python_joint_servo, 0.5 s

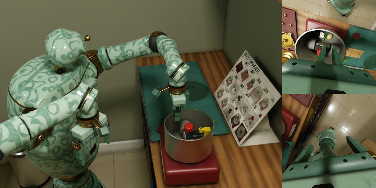R joints 162 55 -122 132 163 -105 116, 312 -230 327, 1 0 -100, -29 -96 -1, 110. L joints 115 26 -94 91 143 -113 -53, 498 103 256, 0 0 -100, -43 90 0, 20. Torso joints 320. Base. Camera 767 -914 1091, -31 76 -57, 94 34 -6
right.servo_j([2.822, 0.958, -2.127, 2.302, 2.841, -1.829, 2.019])
right.gripper.move(0.110)
left.servo_j([2.001, 0.452, -1.647, 1.582, 2.494, -1.981, -0.920])
left.gripper.move(0.020)
torso.move(0.320)
base.move(0.000, 0.000, 0.000)

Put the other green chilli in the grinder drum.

left.servo_j([2.159, 0.857, -1.804, 1.982, 2.504, -1.897, -0.419])
left.gripper.move(0.042)
